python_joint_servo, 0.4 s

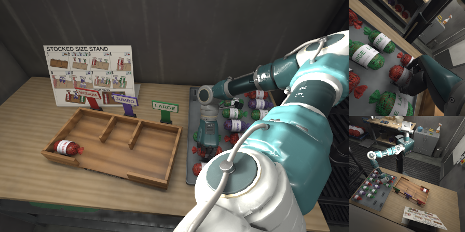R joints 52 103 -94 104 121 -72 -136, 187 -439 874, -1 -1 -100, -52 85 0, 32, tips 15 14 124, 15 78 126, 6 44 66, -10 40 59, -21 39 53. Torso joints 753. Base. Head -55 48. Camera 96 -71 1472, 38 -54 -75, -82 -57 0
arm.servo_j([0.914, 1.789, -1.643, 1.810, 2.106, -1.259, -2.379])
arm.gripper.move(0.032)
arm.move_thumb(0.015, 0.014, 0.124)
arm.move_index(0.015, 0.078, 0.126)
arm.move_middle(0.006, 0.044, 0.066)
arm.move_ring(-0.010, 0.040, 0.059)
arm.move_little(-0.021, 0.039, 0.053)
torso.move(0.753)
base.move(0.000, 0.000, 0.000)
head.move(-0.960, 0.838)

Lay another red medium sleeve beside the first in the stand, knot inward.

arm.servo_j([1.029, 1.936, -1.513, 1.891, 2.182, -1.368, -2.122])
arm.gripper.move(0.018)
arm.move_thumb(0.016, 0.031, 0.122)
arm.move_index(0.017, 0.059, 0.122)
arm.move_middle(0.006, 0.045, 0.063)
arm.move_ring(-0.010, 0.041, 0.057)
arm.move_little(-0.021, 0.041, 0.052)
torso.move(0.754)
head.move(-0.958, 0.837)
